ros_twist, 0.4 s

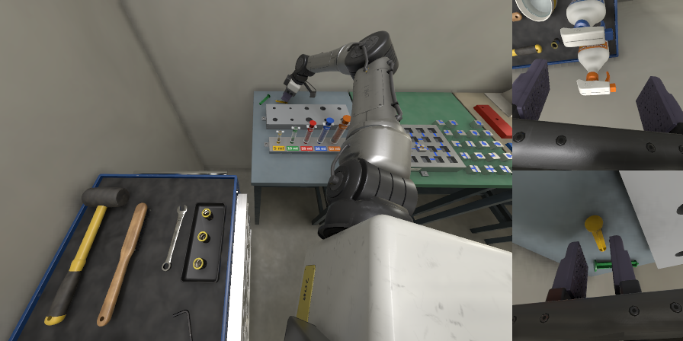R 285 -841 47, 36 -1 -93, 1 100 0, 27. L 378 366 500, 0 0 -100, 0 100 0, 94. Base. Head -71 60. Camera 182 -64 606, 16 -48 -86, -95 -32 0

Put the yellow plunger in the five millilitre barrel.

right_twist: {linear: {x: -0.002, y: 0.002, z: -0.054}, angular: {x: 0.00, y: 0.00, z: 0.00}}
right_gripper: {position: 0.027}
left_twist: {linear: {x: 0.000, y: 0.000, z: 0.000}, angular: {x: 0.00, y: 0.00, z: 0.00}}
left_gripper: {position: 0.094}
cmd_vel: {linear: {x: 0.000, y: 0.000}, angular: {z: 0.000}}
head: {pan: 0.00, tilt: 0.00}
